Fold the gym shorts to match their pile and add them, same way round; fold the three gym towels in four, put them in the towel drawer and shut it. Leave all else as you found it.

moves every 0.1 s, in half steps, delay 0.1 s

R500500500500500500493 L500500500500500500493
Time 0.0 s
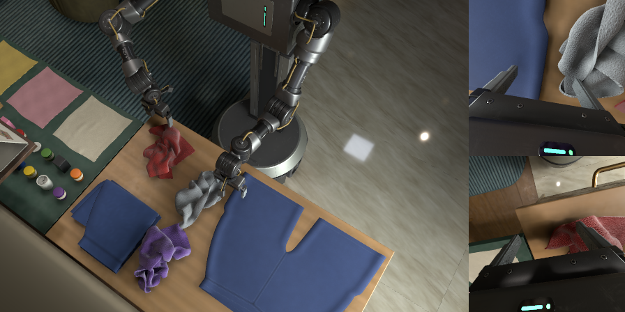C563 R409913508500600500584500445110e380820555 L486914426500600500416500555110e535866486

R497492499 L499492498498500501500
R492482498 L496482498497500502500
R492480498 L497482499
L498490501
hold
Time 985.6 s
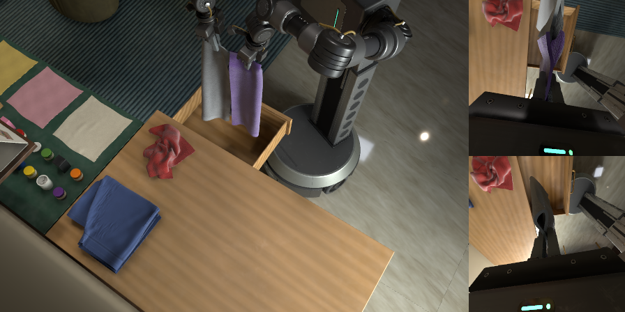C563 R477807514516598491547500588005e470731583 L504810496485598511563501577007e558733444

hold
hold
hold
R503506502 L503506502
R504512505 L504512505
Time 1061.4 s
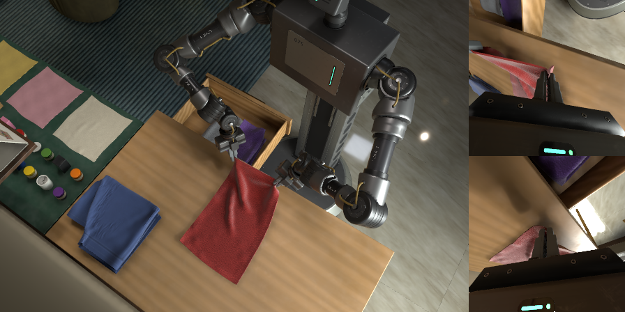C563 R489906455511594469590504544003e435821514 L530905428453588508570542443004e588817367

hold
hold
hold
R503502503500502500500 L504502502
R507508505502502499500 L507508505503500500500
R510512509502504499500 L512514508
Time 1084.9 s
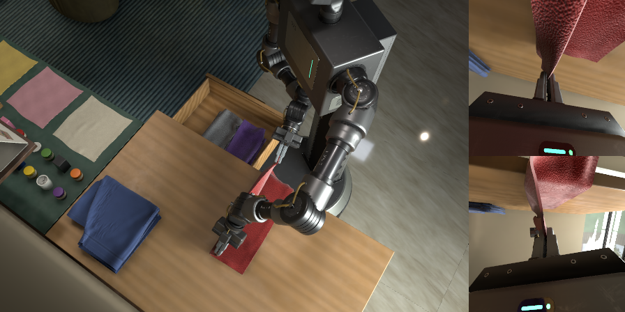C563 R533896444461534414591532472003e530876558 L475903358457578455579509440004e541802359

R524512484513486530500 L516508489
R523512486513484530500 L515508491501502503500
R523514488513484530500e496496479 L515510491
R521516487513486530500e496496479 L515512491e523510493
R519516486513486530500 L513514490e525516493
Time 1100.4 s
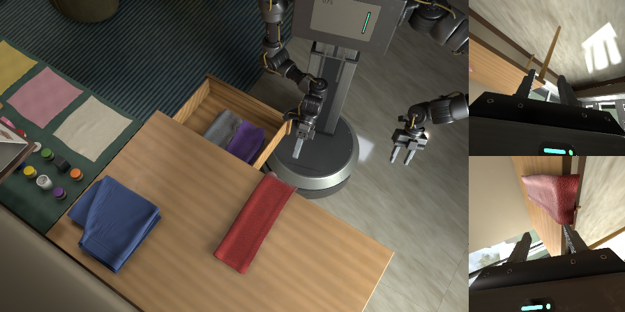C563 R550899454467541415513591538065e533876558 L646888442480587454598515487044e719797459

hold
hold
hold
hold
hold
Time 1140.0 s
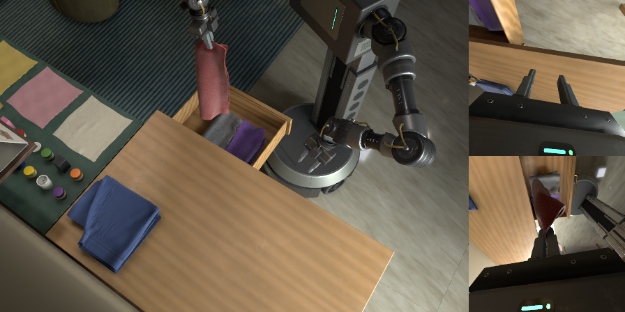C563 R472808517515598489546503589004e469732587 L557888438456587478567515427044e624797405

hold
hold
hold
hold
hold
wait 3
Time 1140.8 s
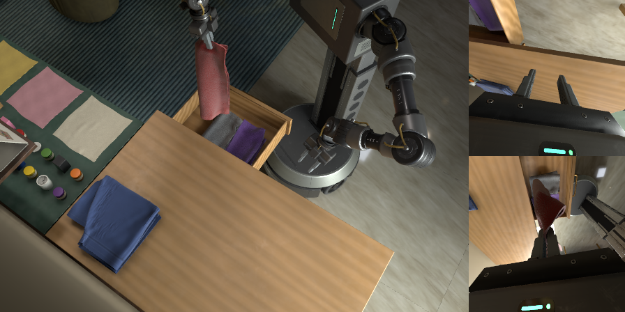C563 R472808517515598489546503589004e469732587 L557888438456587478567515427044e624797405

hold
hold
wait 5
R503500502500502500500
R506502506500506500500
R509504511500510500500
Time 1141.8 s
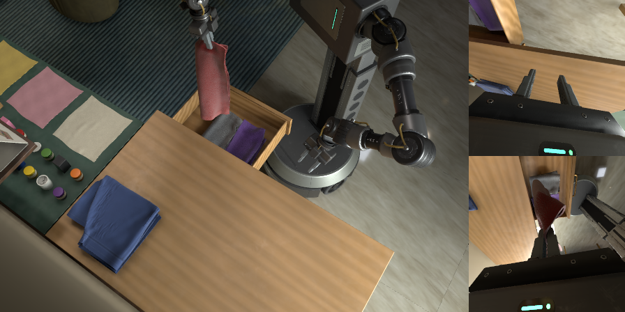C563 R472808517515598489547503588004e469732588 L557889438456587478567515427044e624797405

R512506515500512500500
R515508517500514500500
R517510518501516498500
R517512518501518498500
R517514518501518498500
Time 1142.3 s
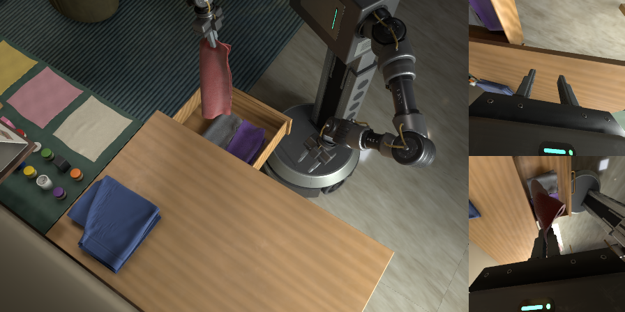C563 R476811521514598488558502581004e466734593 L557888438456587478567515427044e624797405

R517516518501518498500
R515516520501518498500
R517516518502518501500
R517516518502518501500
R517520518500518500500
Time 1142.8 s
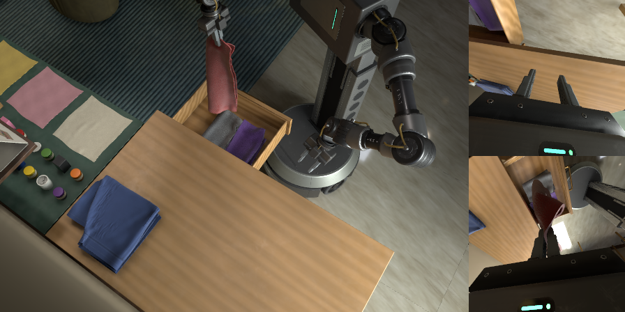C563 R480815526512598486572501570004e464737597 L557888438456587478567515427044e624797405

R517520518498516499500
R517522521501516498500
R517524521501516498500
R517528518500516500500
R517528518500514500500
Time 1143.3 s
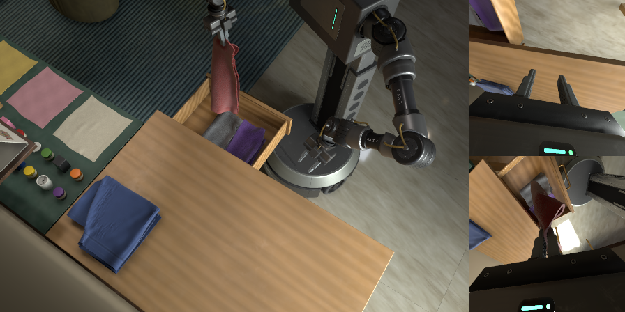C563 R484821531510598485580501560004e462742600 L557888438456587478567515427044e624797405

R515526517500514500500e494512508
R513528516500514500500e496510507
R512530515500514500500e495512504
R511530512500512500500
R509530511500508500500
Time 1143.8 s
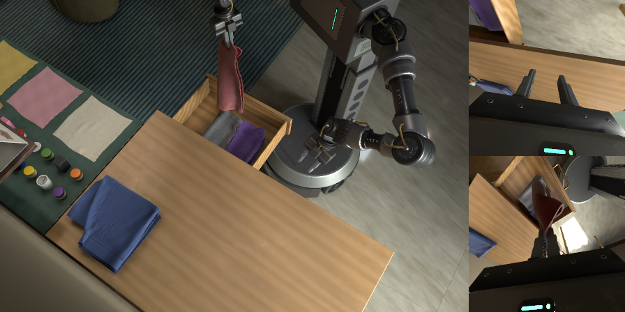C563 R488829535508598484587501549004e460745601 L557888438456587478567515427044e624797405

R509530511500506500500
R508532510500506500500
R508534510500506500500
R504532508500506500500
R506528506
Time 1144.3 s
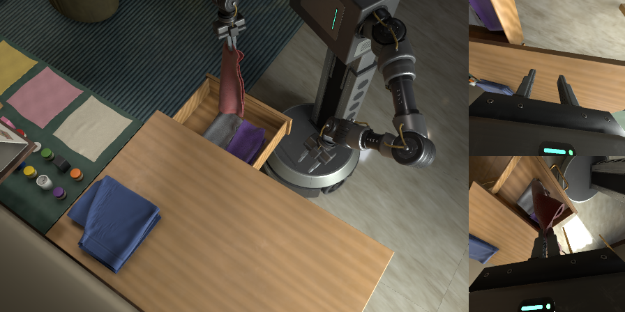C563 R490838537507598483590501544004e458751600 L557888438456587478567515427044e624797405

R504522505500504500500
R502516504
hold
R500502500
hold
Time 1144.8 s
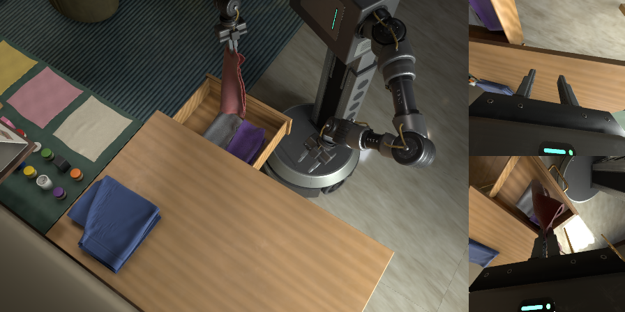C563 R491841538507598483590501543004e457754600 L557888438456587478567515427044e624797405

hold
hold
hold
hold
hold
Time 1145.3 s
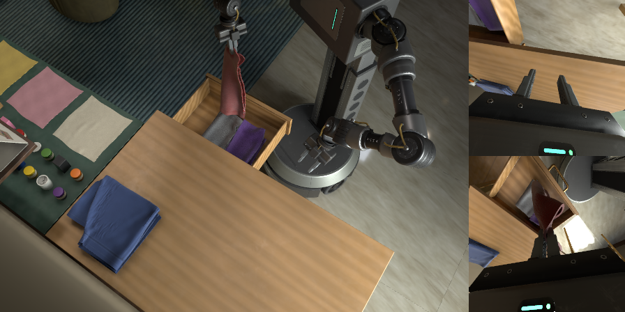C563 R491842538507598483590501543004e457754600 L557888438456587478567515427044e624797405

hold
hold
hold
hold
hold
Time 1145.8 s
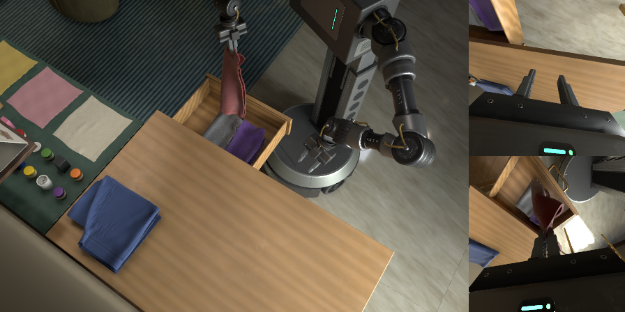C563 R491842538507598483590501543004e457754600 L557888438456587478567515427044e624797405

hold
hold
hold
hold
hold
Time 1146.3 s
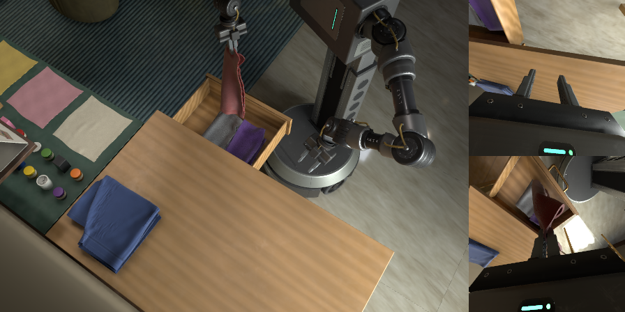C563 R491842538507598483590501543004e457754600 L557888438456587478567515427044e624797405

hold
hold
hold
hold
hold
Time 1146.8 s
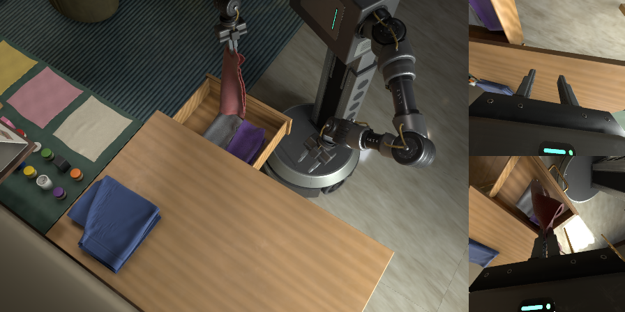C563 R491842538507598483590501543004e457754600 L557888438456587478567515427044e624797405

hold
hold
hold
hold
hold
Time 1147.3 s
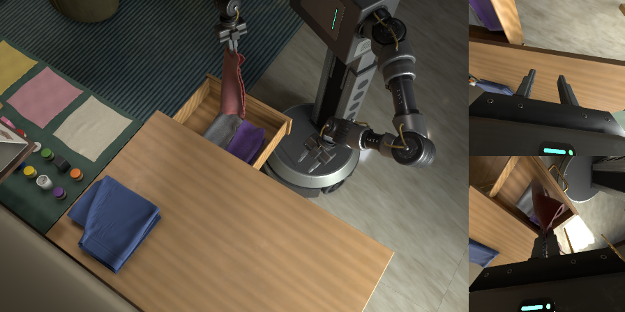C563 R491842538507598483590501543004e457754600 L557888438456587478567515427044e624797405

R495500497
R490500493
R483500489
R480502487
R480504484
R481508482
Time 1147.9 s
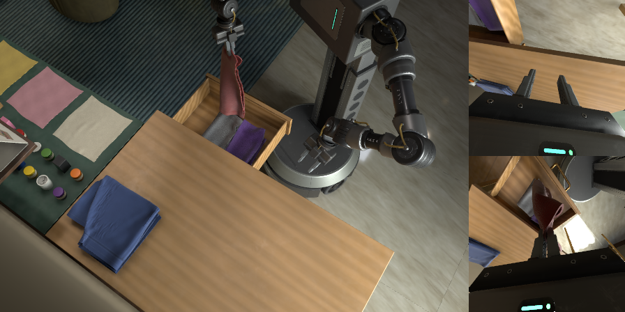C563 R487842535507598483590501543004e457755599 L557888438456587478567515427044e624797405

R480512479
R481516478
R483518479e499506487
R485518480
R485518480499500502500
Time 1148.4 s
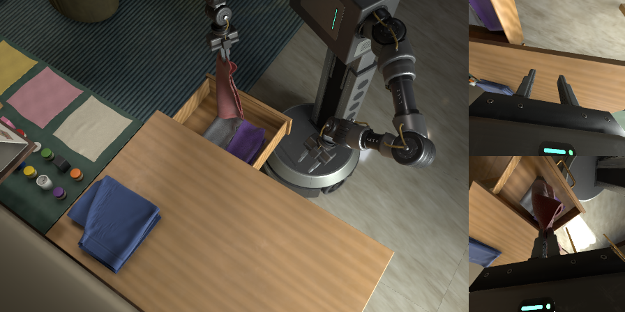C563 R482846530507598484590501543004e457757595 L557889438456587478567515427044e624797405

R486518478
R486518478
R486520478500498500500
R486520481
R486520481499498502500
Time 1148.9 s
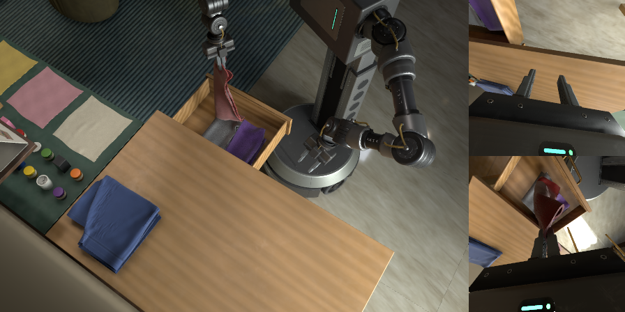C563 R478851524507598484590501545004e456762590 L557888438456587478567515427044e624797405

R486522481499498502500
R488522482499496502500
R489522481
R487524479499498502500
R488524482499498502500
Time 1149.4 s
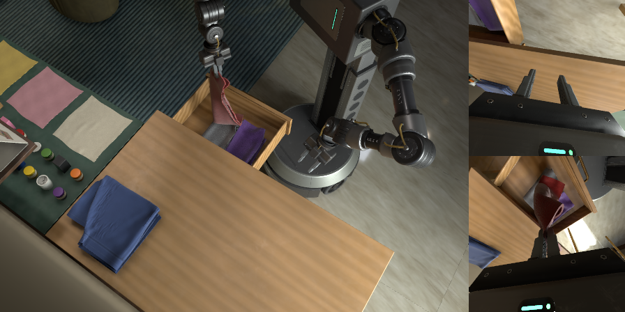C563 R475857519507598483588502547004e457766586 L557888438456587478567515427044e624797405

R488522482499496502500
R488522482
R488524482499498502500
R488524482499496502500
R488524482
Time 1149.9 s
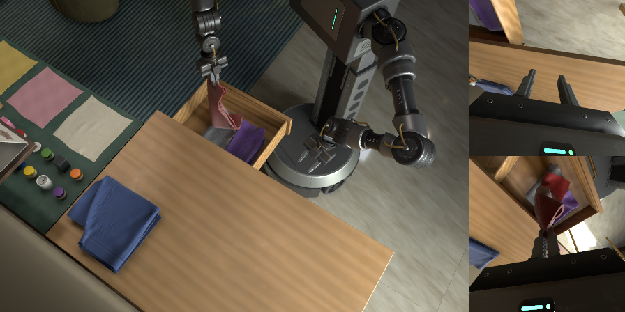C563 R472863515506598483587503549004e457771581 L557888438456587478567515427044e624797405

R487522484499496502500
R487522484
R488524482499496502500
R488524482
R487524484499496502500e507508478
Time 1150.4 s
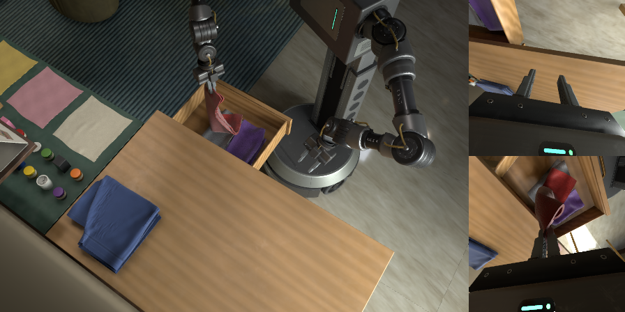C563 R468870510506598483585504553004e458776577 L557888438456587478567515427044e624797405

R487524484499496502500e508510481
R488524482499496502500
R488524485499496502500
R488520482498494503500
R490524483498494503500
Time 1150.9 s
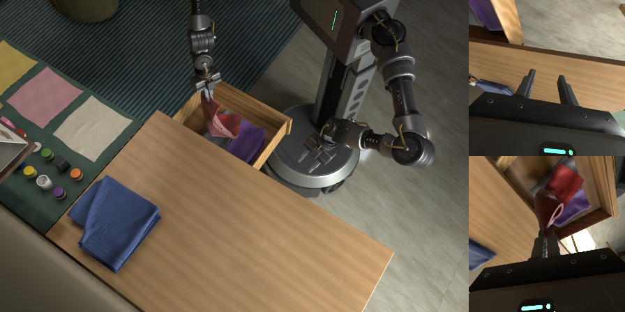C563 R465876506506598482583505555004e460779572 L557888438456587478567515427044e624798405

R487524484498494503500
R487526484498494503500
R488526482498494503500
R490524483498496503500
R490522486498496503500
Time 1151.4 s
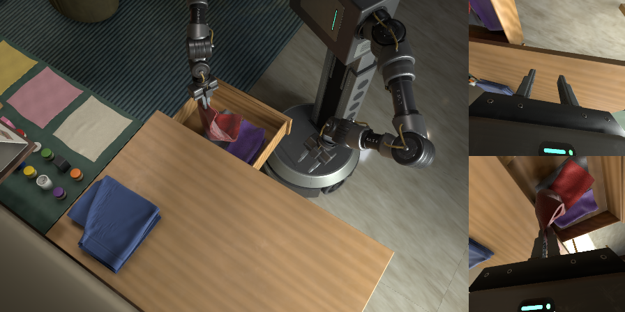C563 R462883501504598481580508559004e462784568 L557888438456587478567515427044e624798405

R489520488498496503500
R492516490499496502500
R496512492
R498506496499498502500
hold
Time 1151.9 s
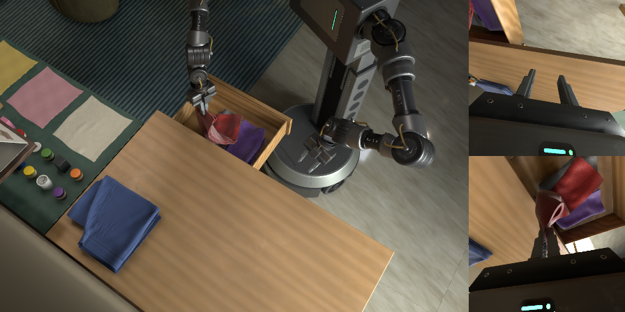C563 R460887498503598480578510561004e463788565 L557889438456587478567515427044e624798405

hold
hold
R500498500
hold
R500498500500498500500
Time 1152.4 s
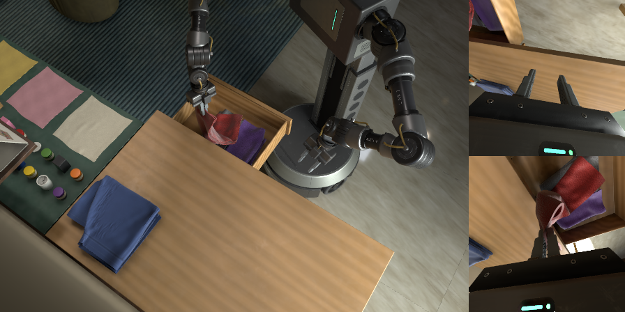C563 R460887498503598480578510562004e463787566 L557889438456587478567515427044e624798405

hold
hold
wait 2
R504496498500498500500
R508490496502494501500
R512484493503492499500
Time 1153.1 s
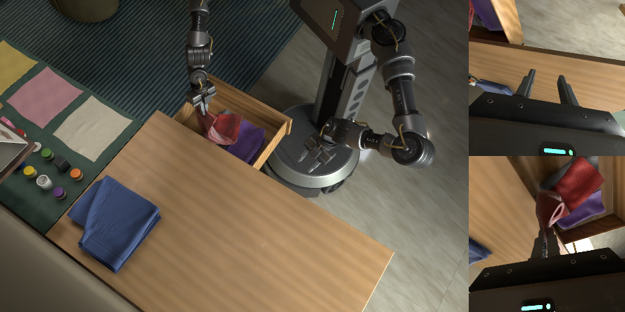C563 R460886498504598480577510563004e463787565 L557888438456587478567515427044e624798405

R514482493501490498500
R518482491502488497500
R521484487502486497500
R522488486501484498500
R523492487501484498500
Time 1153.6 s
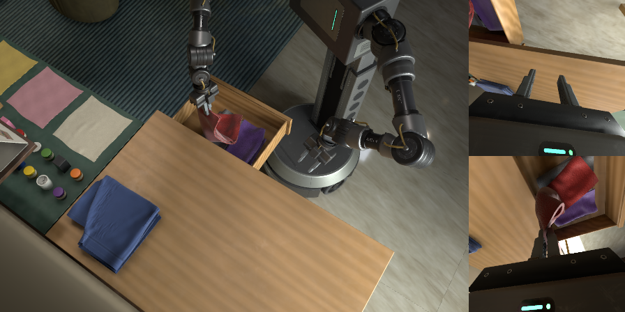C563 R465882495508598483570507571004e465784561 L557888438456587478567515427044e624798405

R524496485500484500500
R526500483500484500500e517492478
R526504483499482502500
R524506485499482502500
R519512486499486502500
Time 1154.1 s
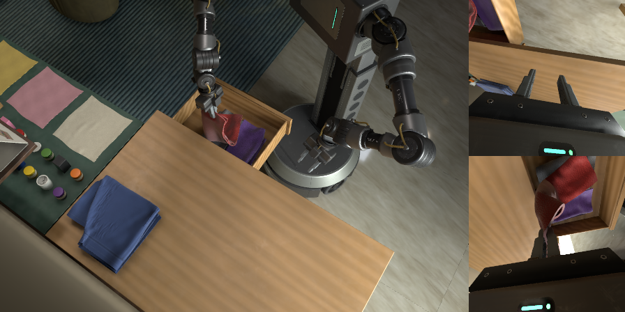C563 R472882491510598484558507581004e469783556 L557889438456587478567515427044e624797405

R510512485497490501500
R504518486497492501500
R501520488496492502500
R498520492
R499516494499496502500
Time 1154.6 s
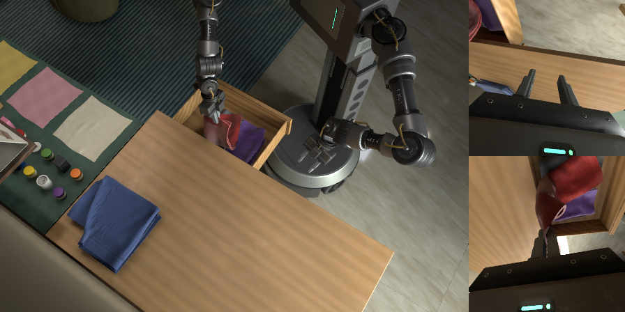C563 R473887487510598483553510584004e471786553 L557888438456587478567515427044e624797405

R499508497
hold
hold
hold
hold
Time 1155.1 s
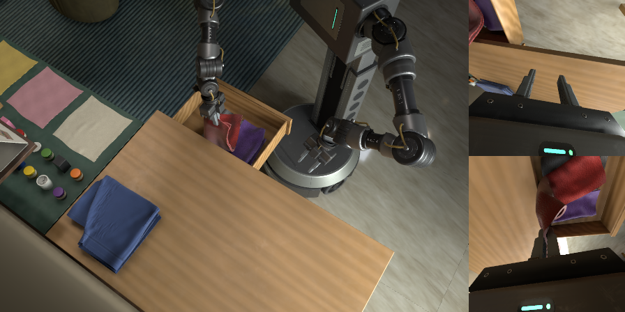C563 R473888487510598483552510585004e471787552 L557888438456587478567515427044e624797405

hold
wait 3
R500506500500498500500
R500512500499496502500
R502520501499494502500
R501524503496492502500
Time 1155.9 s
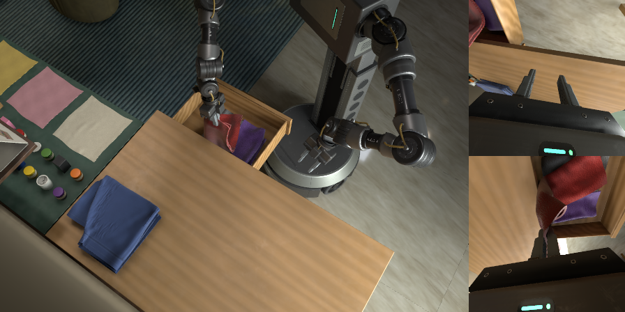C563 R473890487510598483550510586004e472789552 L557888438456587478567515427044e624797405

R501528503496492502500
R499530504496492502500
R501530506496490502500
R500526507495490504500
R502524511495490504500
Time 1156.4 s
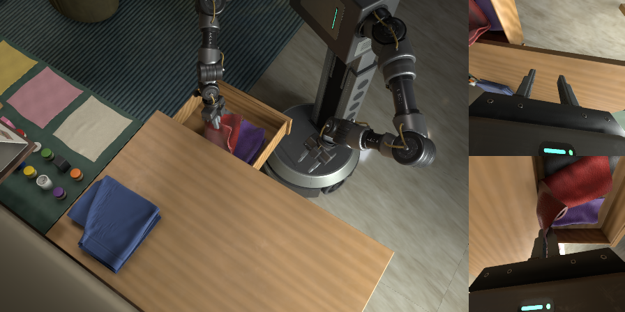C563 R473898488509598480543515589004e471794553 L557889438456587478567515427044e624797405

R503522517496490502500
R504520522497490501500
R507518526497490501500
R507520529497490501500
R508520527496490502500e486516529
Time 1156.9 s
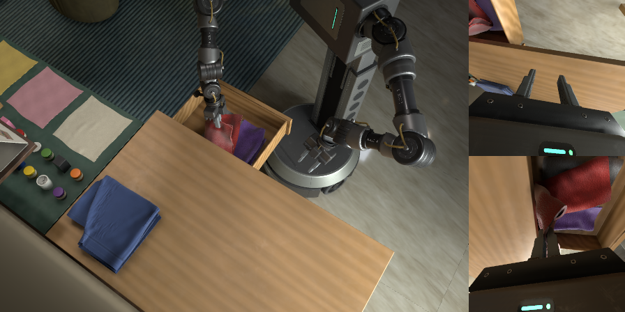C563 R474903494510597478535518592004e469797558 L557888438456587478567515427044e624797405

R507520526496492502500e487520527
R503520524496494502500
R503520524497494501500
R506522523497492501500
R506522523496492502500
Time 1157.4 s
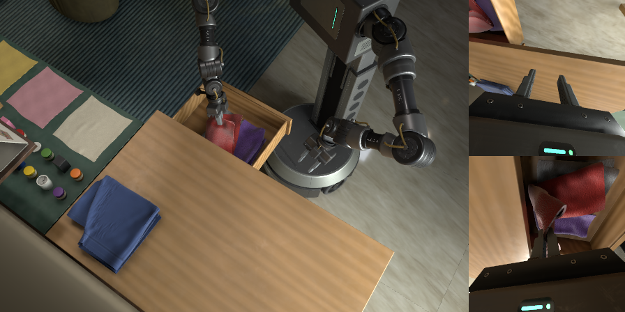C563 R476909500510597476529520594004e466801564 L557888438456587478567515427044e624797405

R504520522496494502500e492520523
R504520522497494501500e492528526
R504522522497494501500e494526527
R505522521496494502500
R504522522
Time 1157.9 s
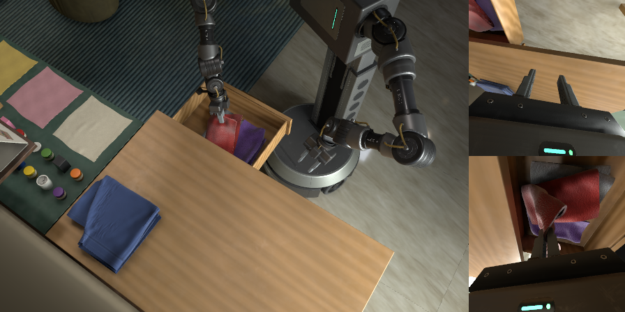C563 R477915506510596474524524594004e464807571 L557888438456587478567515427044e624797405

R506524523497496501500e497524522
R504522522497494501500e497532529
R504524522497494501500
R504522519497494501500
R504522519
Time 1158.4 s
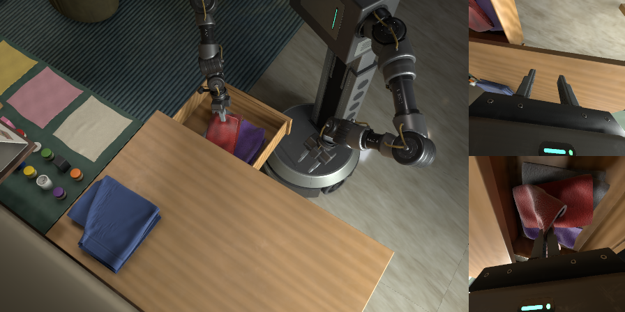C563 R478921511511595472520525595004e464813577 L557888438456587478567515427044e624797405

R505520518499496502500
R504516515499496502500
R502510508
R499504504
hold
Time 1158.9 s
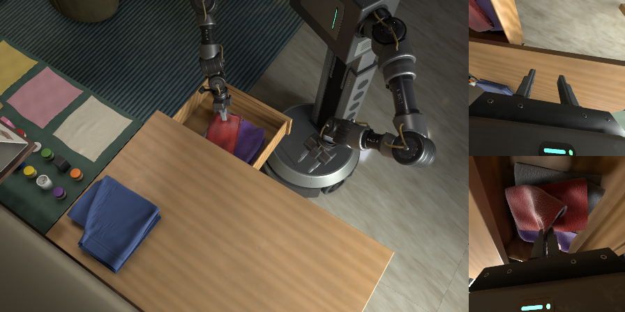C563 R479924514511595472518526595004e464815579 L557888438456587478567515427044e624797405

R500500500
hold
hold
R501502503497498501500
R502506508497496501500
R503510514497494501500
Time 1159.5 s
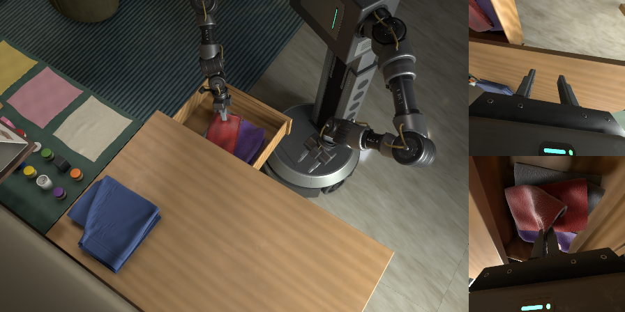C563 R479925515511595471517527595004e464816580 L557889438456587478567515427044e624797405

R504512515497492501500
R504514515497490501500
R505516518497490501500
R504518519497490501500e501518520
R504518519497490501500e502522526
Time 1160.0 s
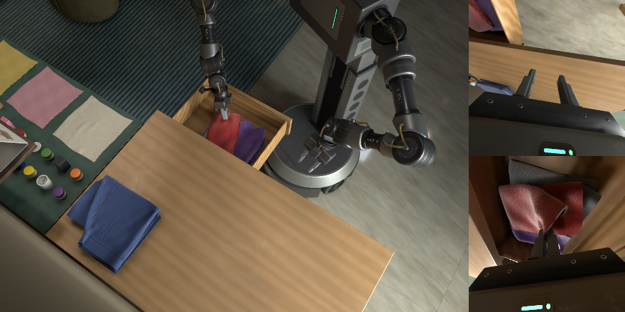C563 R480928519512595470510529595004e464818584 L557889438456587478567515427044e624797405

R504518519497490501500
R504516519496490502500
R504518519496492502500
R505518518497492501500
R505518518496492499500
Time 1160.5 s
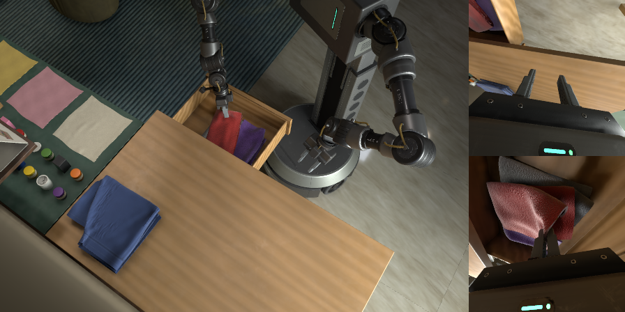C563 R481933524514594468502532595004e464822588 L557888438456587478567515427044e624797405

R503518517496492499500e504518522
R503518517497494501500e506522523
R504516515497496501500e505518521
R504512512e503512517
R502508508497498501500
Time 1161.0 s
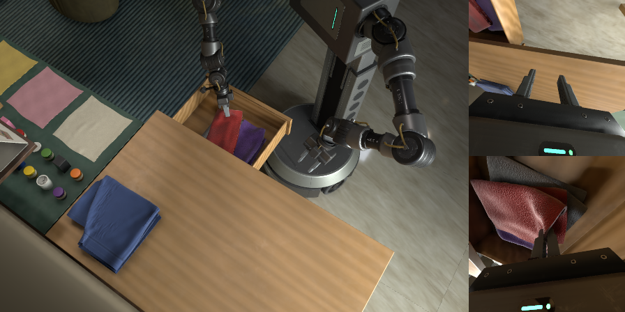C563 R482938528516593467498534594004e466827593 L557888438456587478567515427044e624797405

hold
hold
R502500501
hold
hold
hold
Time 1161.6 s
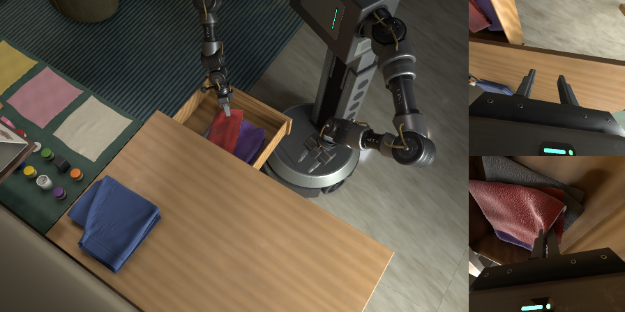C563 R482938529516593466497535594004e466827594 L557888438456587478567515427044e624797405

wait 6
R500500500500500500516
hold
hold
hold
hold
hold
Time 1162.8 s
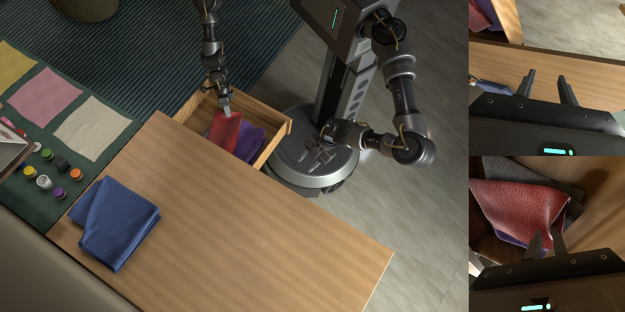C563 R482939529516593466497535594020e466827594 L557888438456587478567515427044e624797405

hold
hold
R501496503
R502490508500502500500
R503482514500504500500
R503478517500504500500
